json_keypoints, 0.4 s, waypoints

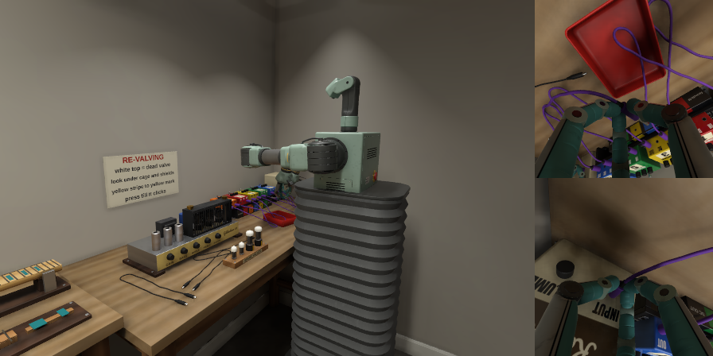R 587 -528 64, 42 0 -91, 1 100 0, 4, tips 0 -15 145, 6 4 145, -3 7 144. L 421 -173 121, 24 -5 -97, 19 98 0, 7, tips 0 12 145, 7 -9 143, -4 -9 143. Base. Camera -312 1092 482, 53 -83 -17, -84 -54 1
{"right": {"points": [536.8, -527.8, 173.0, 586.7, -540.4, 64.0, 587.0, -516.4, 64.0], "thumb": [0.0, -15.1, 145.1], "index": [6.1, 4.2, 145.3], "middle": [-3.0, 6.9, 143.7]}, "left": {"points": [392.7, -167.8, 236.9, 424.0, -160.5, 120.5, 418.8, -186.5, 120.5], "thumb": [0.0, 12.5, 145.1], "index": [7.0, -9.0, 143.3], "middle": [-3.6, -9.3, 142.7]}, "base": [0.0, 0.0, 0.000]}

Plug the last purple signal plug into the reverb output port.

{"right": {"points": [537.2, -527.9, 172.6, 587.4, -539.4, 63.6, 587.6, -517.4, 63.6], "thumb": [0.0, -6.1, 139.6], "index": [-2.4, -1.3, 135.3], "middle": [2.0, 0.4, 136.2]}, "left": {"points": [392.8, -167.4, 241.0, 424.9, -154.0, 124.5, 416.7, -192.4, 124.4], "thumb": [0.0, -12.1, 129.6], "index": [-17.4, 9.9, 121.9], "middle": [17.6, 10.5, 121.6]}, "base": [-0.2, 0.0, -0.001]}
